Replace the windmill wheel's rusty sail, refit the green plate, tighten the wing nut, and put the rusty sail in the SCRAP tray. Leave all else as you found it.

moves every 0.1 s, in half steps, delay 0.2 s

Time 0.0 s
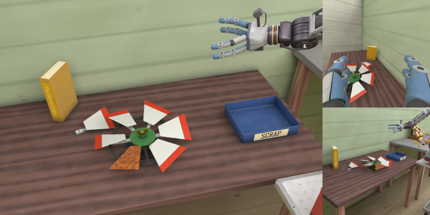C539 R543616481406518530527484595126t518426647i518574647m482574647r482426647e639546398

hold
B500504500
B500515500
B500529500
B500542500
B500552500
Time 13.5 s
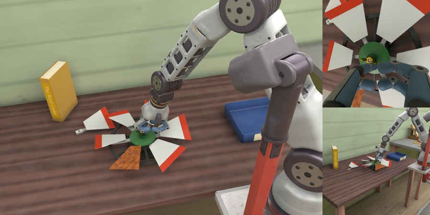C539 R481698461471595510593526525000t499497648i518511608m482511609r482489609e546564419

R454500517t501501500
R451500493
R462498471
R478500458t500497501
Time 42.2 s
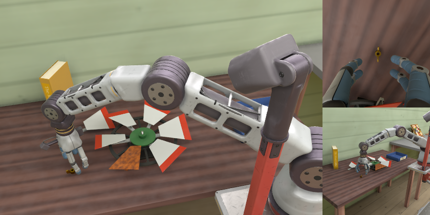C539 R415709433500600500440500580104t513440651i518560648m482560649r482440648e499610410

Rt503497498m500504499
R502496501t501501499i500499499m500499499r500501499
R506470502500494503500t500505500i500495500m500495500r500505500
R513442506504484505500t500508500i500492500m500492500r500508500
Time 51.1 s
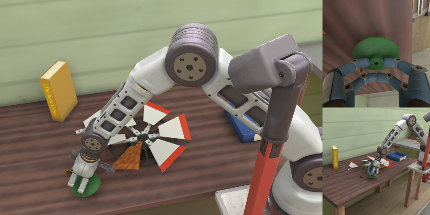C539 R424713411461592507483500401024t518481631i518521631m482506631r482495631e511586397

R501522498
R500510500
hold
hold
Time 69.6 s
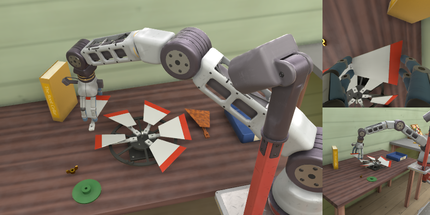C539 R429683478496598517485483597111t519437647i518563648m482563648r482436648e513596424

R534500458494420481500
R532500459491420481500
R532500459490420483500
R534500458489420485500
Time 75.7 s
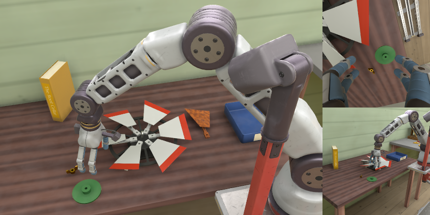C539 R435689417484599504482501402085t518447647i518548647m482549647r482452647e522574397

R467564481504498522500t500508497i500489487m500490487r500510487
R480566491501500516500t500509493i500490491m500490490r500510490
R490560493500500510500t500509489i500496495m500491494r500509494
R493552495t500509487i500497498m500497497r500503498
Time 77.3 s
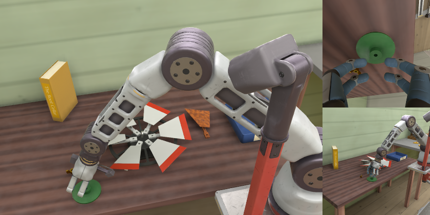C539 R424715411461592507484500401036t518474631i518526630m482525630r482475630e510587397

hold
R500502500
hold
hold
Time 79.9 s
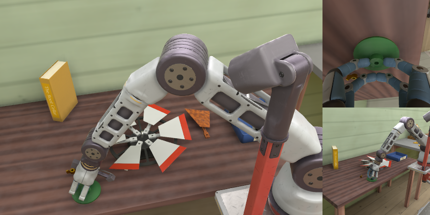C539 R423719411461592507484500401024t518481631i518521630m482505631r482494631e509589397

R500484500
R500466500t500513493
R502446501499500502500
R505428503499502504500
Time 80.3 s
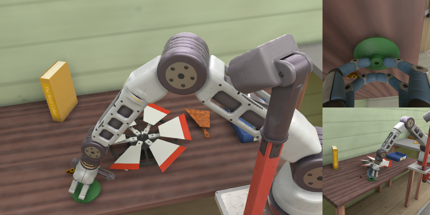C539 R423715411461592507484500401024t519482631i518521630m482505631r482494631e510587397

R514414512501502508500
R523406523503504510500
R539418542501508508500
R555442561500512503500
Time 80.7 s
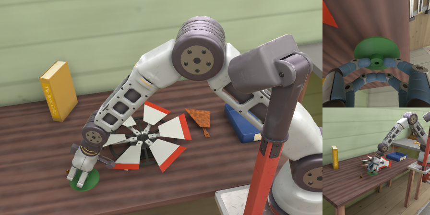C539 R426698414456590508482500402024t519482631i518521630m482505631r482494631e521576396

R566468573500516500500
R571488579500518497500
R575498582498518496500
R573500581498518496500
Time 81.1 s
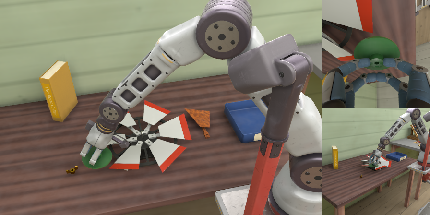C539 R440689429456589513471500404024t519482631i518521630m482505631r482494631e532567401

R571500579501520496500
R571500579501520496500
R568500574500518497500
R561504567500516497500
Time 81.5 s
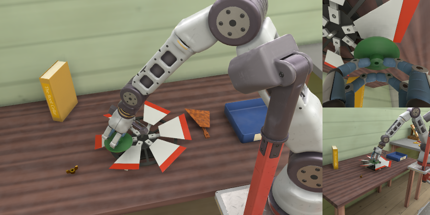C539 R456689447461590518458500409024t519482631i518521630m482505631r482494631e540564408

R550510557500514497500
R541516546498512496500
R532520537498510496500
R524522529498508496500
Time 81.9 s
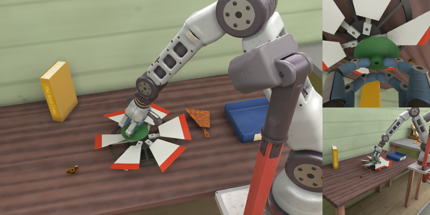C539 R467691459465591521448500414024t519482631i518521630m482505631r482494631e543564413

R515516518
R505506506500502497500
hold
R500500500
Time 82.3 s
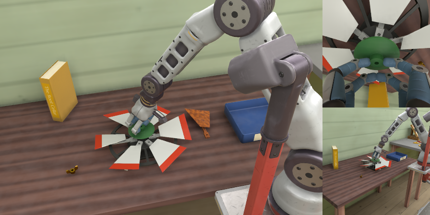C539 R471695463467592521445500417024t519482631i518521630m482505631r482494631e543565416

hold
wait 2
R502504501
R502508501
R502510501502500501500
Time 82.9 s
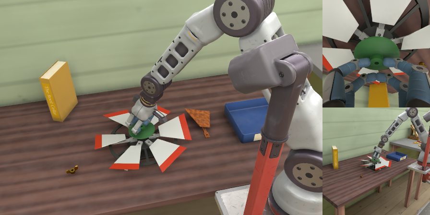C539 R471695464468592521445500417024t519482631i518521630m482505631r482494631e543565416

R500510500
R500512500
R500512500
R500510500
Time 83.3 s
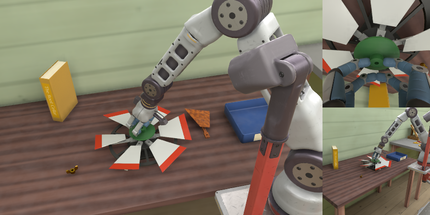C539 R471697464467592522445500417024t519482631i518521630m482505631r482494631e541566417

R500508500
R500510500
R500510500
R500510500
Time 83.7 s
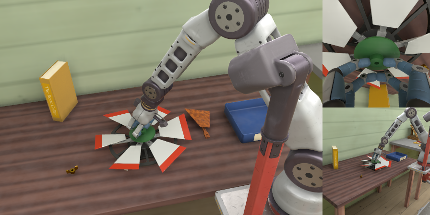C539 R471700464467592522445500417024t519482631i518521630m482505631r482494631e540567418

R500510500t500513492i500482492m500483488
R500512500
R500512500
R500510500
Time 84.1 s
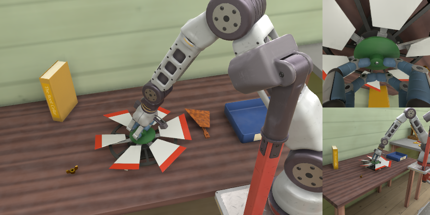C539 R471702464467592522445500417024t519482631i518522631m482505631r482494631e539569419

R500510500
hold
hold
hold
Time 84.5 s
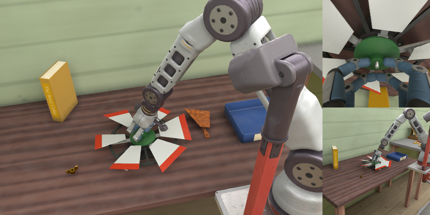C539 R471704464467592522445500417024t519482631i518522631m482505631r482494631e538569419

Rt500507497i500490497m500491495r500509495
R500498500t500499500i500499500m500499500r500501500
Ri500501500m500501500r500499500
R500498500
R500496500t500499499i500500499m500501499r500499499
R498490499i500500499
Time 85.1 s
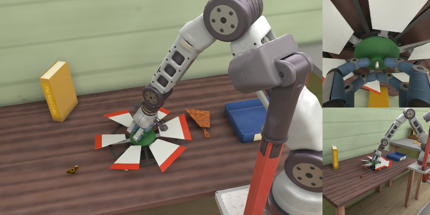C539 R471704464467592522445500417027t519480631i518524632m482507632r482493632e538569419

R491466496500496500500t500495500i500504500m500505500r500495500
R478446487503490500500t500494500i500508500m500511500r500489500
R451444473503476495500t500492500i500510503m500517500r500483500
R424458462504466491500t499496500i500507502m500515500
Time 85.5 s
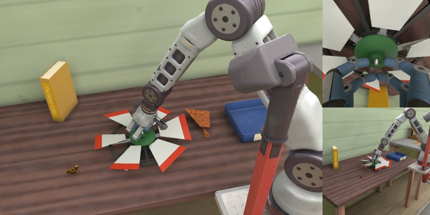C539 R470699463467592522447501415032t519477631i518525631m482509631r482490631e541566416

R408478453504458488500t499499500i500502500
R404492449504454483500t500502500i500499498
R402500448504452481500t500502500i500498498
R402500448501450481500i500498499
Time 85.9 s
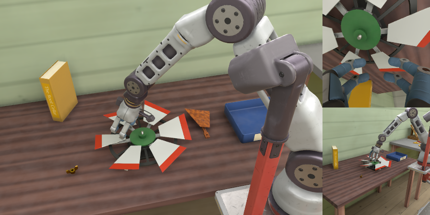C539 R453691454469594516471506404044t518472631i518533632m482525631r482475631e533570412

R401500450501450481500i500497500
R401502450503450482500i500497500
R404512449503448482500i500497500
R410526454500450483500i500497500
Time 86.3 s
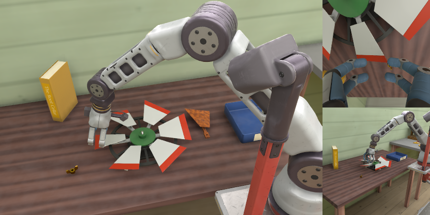C539 R432691443479598508510510401040t518474631i518530631m482526631r482475631e518582410

R426548463500456483500
R447564475498464482500
R467570484498474486500
R483566493498482489500
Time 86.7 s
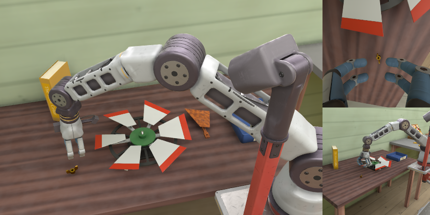C539 R414699433492600502545506411037t518474631i518527631m482526631r482475631e502603408

R491556496497490493500
R494546498498496496500
R497524500
hold
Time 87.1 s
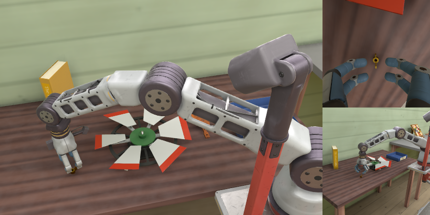C539 R411713431500600500556500417036t518474631i518527631m482526631r482474631e496617409

hold
hold
R502516501t500501500i500498500m500498500r500502500
R503530502t500505500i500494500m500494500r500506500
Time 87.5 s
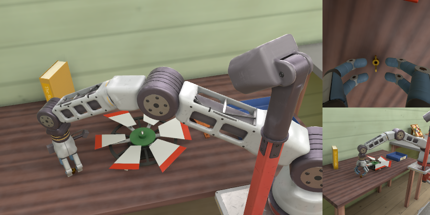C539 R411715431500600500556500417036t518474631i518526631m482526631r482475631e496617409

R500532503t500508500i500491500m500491500
R500522500t500509500i500494500m500494500r500505500
R500514500t500502500i500494500m500494500r500505500
Rt500501500i500496500r500505500
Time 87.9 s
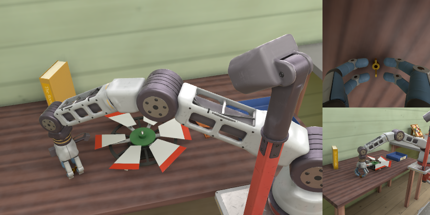C539 R411720432500600500556500417024t518480631i518520631m482520631r482479631e495620409

Rt500501500
Rt500503500
Rt500500499i500496498m500496498r500503498
Rt500500499i500498500m500498500r500502500
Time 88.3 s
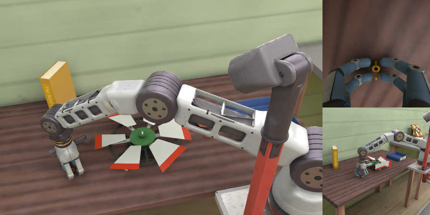C539 R411721432500600500556500417017t518483631i518516631m482516631r482484631e495621410

Rt500503500i500495500m500495500r500505500
Rt500505500i500496500m500495500
Rt500505500i500495500m500495500r500505500
Rt500504500i500495500m500495500r500505500
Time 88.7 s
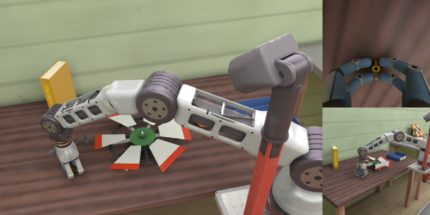C539 R411721432500600500556500417011t518485630i518512631m482512631r482488631e495621409

Rt500504500i500495500m500495500r500505500
Rt500504500i500495500m500500499r500500499
Rt500500499i500498498m500498498r500502498
Rt500501498i500495496m500494496r500506496
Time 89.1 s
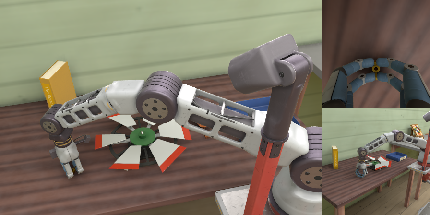C539 R411721432500600500556500417001t518490631i518507631m482508632r482491632e495620409

Rt500504496i500493494m500491495r500509495
hold
R500498500
R500496500t500504498i500493497r500509496
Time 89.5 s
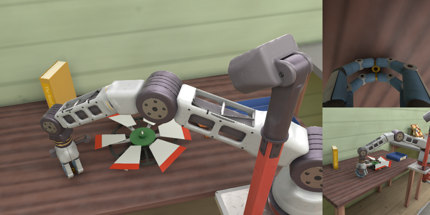C539 R411721432500600500556500417000t518490629i518506630m482508630r482492630e495621409

R500490500
R500474500
R502456501502500501500
R506436502502506504500
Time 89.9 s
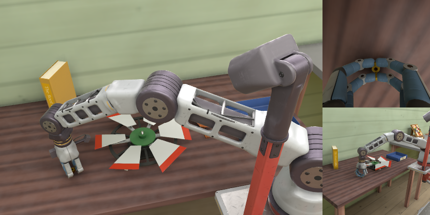C539 R411719432500600500556500417000t518490630i518506630m482508630r482492630e495619409

R512424504501512506500
R525416510501520508500
R539420518500526507500
R556436525499530504500
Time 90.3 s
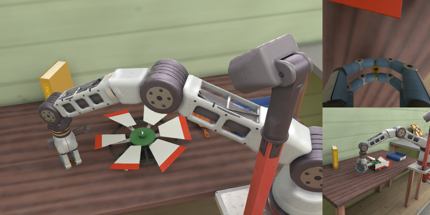C539 R413705433497600501551503414000t518490630i518506630m482508630r482492631e501605409

R569462531499534502500
R576480534498536499500
R581494537498536496500
R581500537498534496500
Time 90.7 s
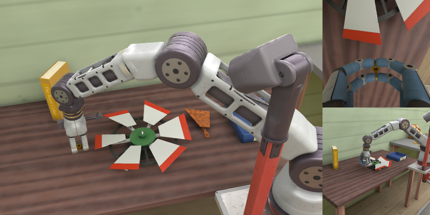C539 R426693438493600502528504404000t518490630i518506630m482508630r482492631e513589411

R580500536497534498500
R580500536497534498500
R581500537500534497500
R581500537500534497500
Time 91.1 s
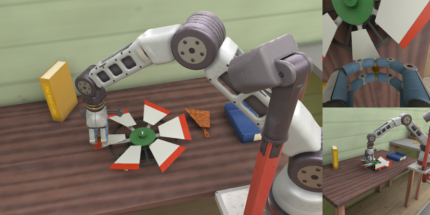C539 R444693446496600501502501400000t518490630i518506630m482508630r482492631e522580414

R580500536498534499500
R575502533498530499500
R567502530500526497500
R558510526498522496500
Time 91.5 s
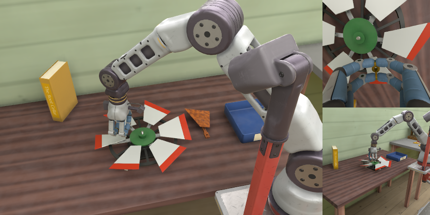C539 R461693454497600501477501403000t518490630i518506630m482508630r482492631e531573417

R547516521498516496500
R533520516498512496500
R521518512500508497500
R511512505
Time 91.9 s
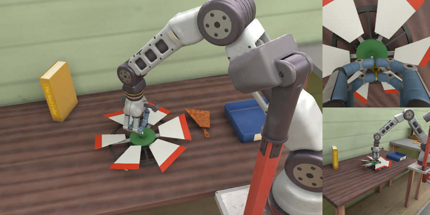C539 R473695460499600500462500407000t518490630i518506630m482508630r482492631e535572420

R503504500
hold
hold
hold
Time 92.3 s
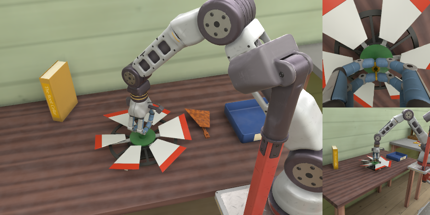C539 R475697461500600500460500408000t518490630i518506630m482508630r482492631e535572421

R497504500
R497506500
R498508499
R500506500
R501506498
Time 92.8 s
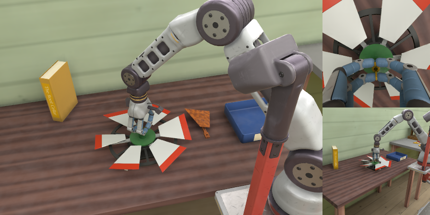C539 R475699461500600500460500408000t518490630i518506630m482508630r482492631e534573421

R504504498
R503504500
R499506502
R499508502
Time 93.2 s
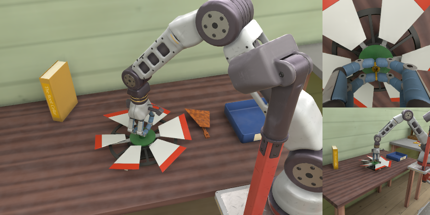C539 R475700460500600500460500408000t518490630i518506630m482508630r482492631e534573422

R500508500
R500504500
hold
hold
R500504500500544500500
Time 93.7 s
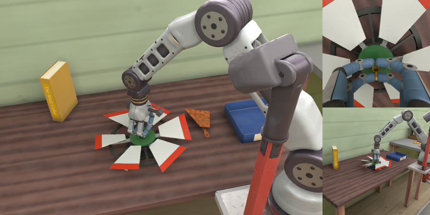C539 R475701460500600501460500408000t518490630i518506630m482508630r482492631e533574422

R500504500497588500500
R500504500497604500500
R500504500500606500500
R500504500500606500500
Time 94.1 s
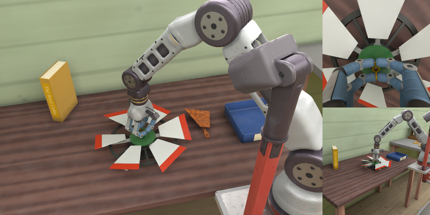C539 R475701460500600500420500440000t518490630i518506630m482508630r482492630e533574422

R500504500497606500500
R500504500497606500500
R500504500500606500500
R500504500500606500500
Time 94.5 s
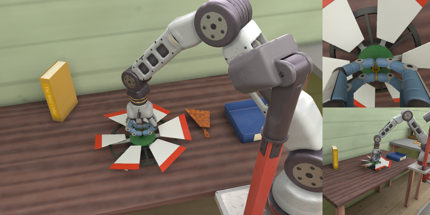C539 R474701460500600500401500514000t518490630i518506630m482508630r482492630e533574422

R500504500497606500500
R502504501497606500500
R502504501499606502500
R500504500499606502500
